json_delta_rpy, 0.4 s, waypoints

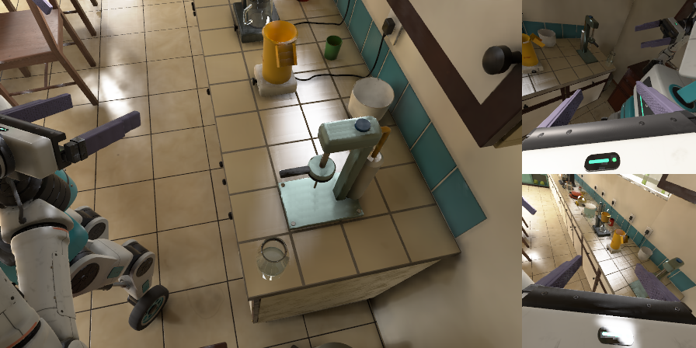R 202 -300 1305, 86 13 -48, 21 -97 11, 128. L 311 63 1279, -7 -85 -52, -88 -19 44, 128. Camera 41 -712 1737, 42 25 -87, 55 -84 2

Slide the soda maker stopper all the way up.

{"right": {"position": {"x": 0.1, "y": 0.0, "z": -40.9}}, "left": {"position": {"x": 0.0, "y": 0.0, "z": -40.3}}}
